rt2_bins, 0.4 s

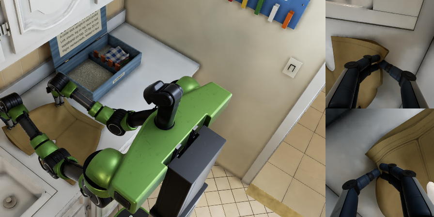R 727 -119 62, -1 0 -100, -94 33 1, 0, tips 0 -7 143, 12 8 145, -12 7 145. L 770 148 85, 0 0 -100, 100 9 0, 0, tips 0 6 143, 12 -7 145, -12 -7 145. Base. Camera -259 630 1539, 28 -58 -77, -79 -59 15

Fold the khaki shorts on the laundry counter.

0 113 126 146 126 120 131 255 128 128 128 128 127 128 128 128 128 104 126 155 129 119 131 254 128 127 128 128 129 128 128 129 128 128 128 128
